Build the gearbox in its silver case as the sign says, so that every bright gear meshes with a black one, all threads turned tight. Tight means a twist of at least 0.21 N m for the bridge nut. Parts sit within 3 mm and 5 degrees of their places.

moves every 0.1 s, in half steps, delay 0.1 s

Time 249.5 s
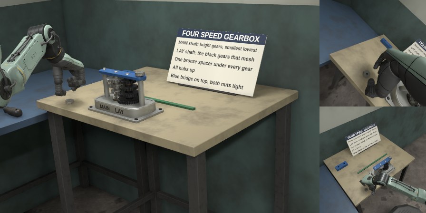C518 R412610638500600500546500589023t522527629i522585631m508552589r487548580e386570526

R490524515
R492532517
R495536512
R495530506
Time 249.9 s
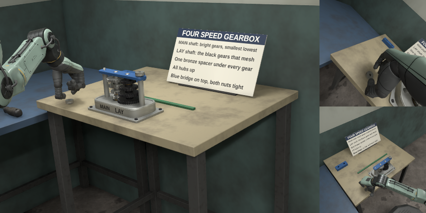C518 R410615641500600500546500589023t522527629i522585631m508552589r487548580e386570528

R498520502
R500510500
hold
hold
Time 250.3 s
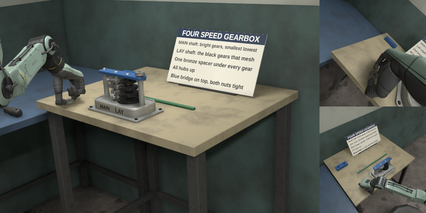C518 R410619641500600500546500589023t522527629i522585631m508552589r487548580e386570528

hold
Rt500504500i500496500
Rt500507500i501493500
Rt500510500i501490500
Rt501509500i501495500
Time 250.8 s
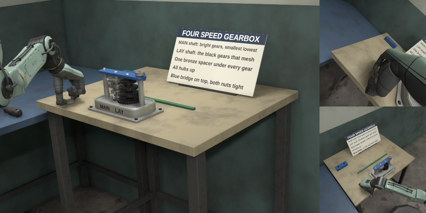C518 R410619641500600500546500589013t522533629i523579631m508552589r487548580e386570528

Rt500499500i500500499
Rt501500498i501495497m500500499r500500498
Rt501505496i502488495m500500496r500500496
Rt501511495i502486494
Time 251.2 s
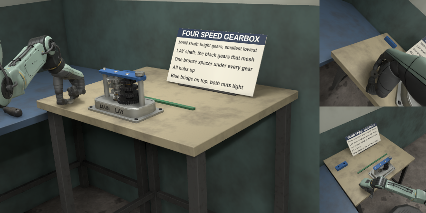C518 R410619641500600500546500589013t522533629i524577630m508552588r487548578e386570528

Rt501511495i502488495m500500496r500500496
Rt501514495i503485494m500500496r500500497
Rm500500496r500500497
Rm500500496r500501497
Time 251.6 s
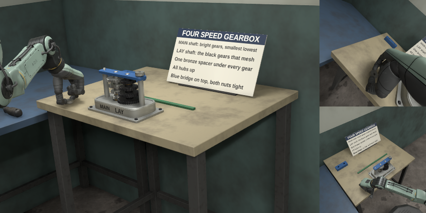C518 R410619641500600500546500589012t523534629i524577631m508553583r487548574e386570528

Rm500500496r500501497
R500500500
R500498500m500501497r500501497
R500494500
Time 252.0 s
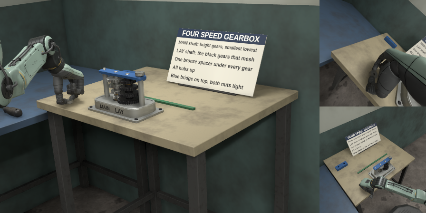C518 R410619641500600500546500589011t523534629i524576631m508553578r487549570e386570528

R500488500
R502478500m500501499r499502499
R504466498
R510446497
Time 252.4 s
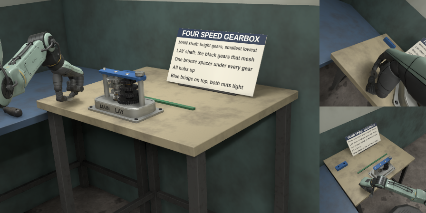C518 R410615641500600500546500589012t523534629i524576631m508554576r486551568e386570528

R521426492500498500500
R536414485500496500500
R550414479498494500500
R565422474498494500500
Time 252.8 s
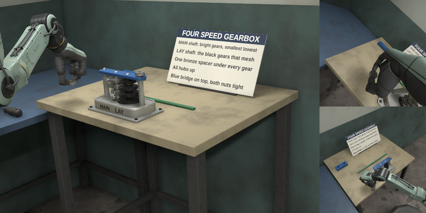C518 R416599639500600501544499590012t523534629i524576631m508554576r486552568e387570530

R577434472498496500500
R584442468498496500500
R588446465500494500500
R582454466
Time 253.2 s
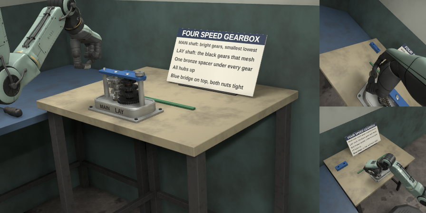C518 R435583631500600501540500592012t523534629i524576631m508554576r486552568e390570538

R571464473498496498500
R550486481
R523514492
R504524498
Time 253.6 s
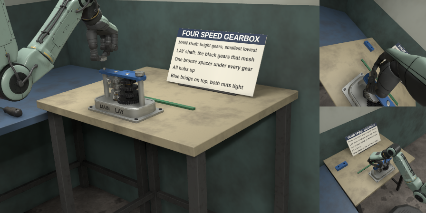C518 R446580626500600500538500593012t523534629i524576631m508554576r486552568e394570541

hold
hold
hold
hold
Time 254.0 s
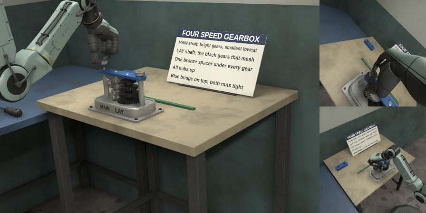C518 R446582626501600500538500593012t523534629i524576631m508554576r486552568e393570540

hold
hold
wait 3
R502508500
R504514500
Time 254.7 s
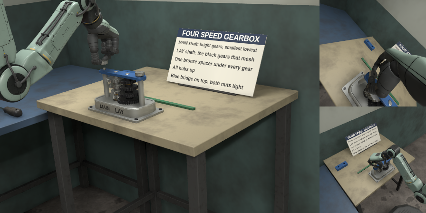C518 R446582626501600500538500592012t523534629i524576631m508554576r486552568e393570540

R504512500
R502508500
R500506500
R500506500500502500500
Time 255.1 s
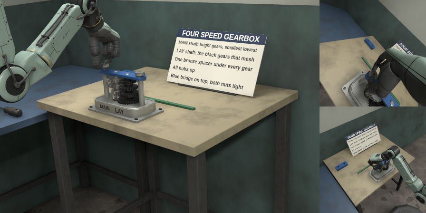C518 R447585626501600500538500592012t523534629i524576631m508554576r486552568e392570539

R500504500500516500500
R500502500500532500500
R500502500500538500500
R500502500500538500500
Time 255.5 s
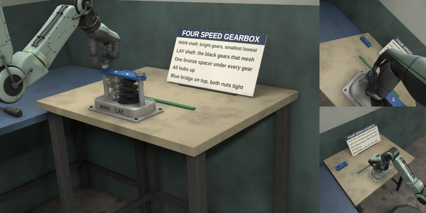C518 R447585626501600500552500585012t523534629i524576631m508554576r486552568e391570538

R500502500500538500500
R500502500500538500500
R500502500500538500500
R500502500500538500500
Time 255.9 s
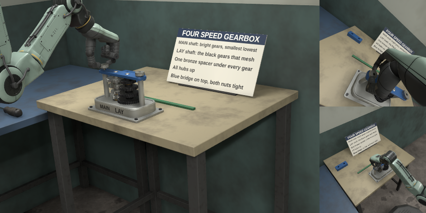C518 R447585626501600500575499566012t523534629i524576631m508554576r486552568e390570538

R500502500500538500500
R500502500500534502500
R500496500500520502500
R500490500
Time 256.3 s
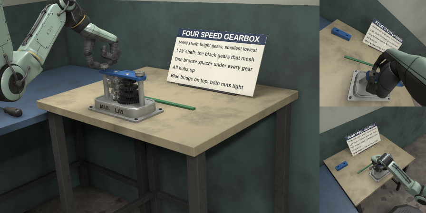C518 R447585626500600500590500544012t523534629i524576631m508554576r486552568e391570540

R500490500
R500490500500500500500i502485491
R500492500
hold
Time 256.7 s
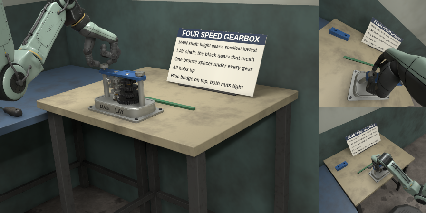C518 R447584626500600500590500543012t523534629i524576631m508554576r486552568e391570541

Rt501510496i502488494
R498498500t501504498i501496498
R498500500t500499500i500501500
R498498500500490500500
R498496500500480500500t500498500i500501500
R496496498500478500500i500501500
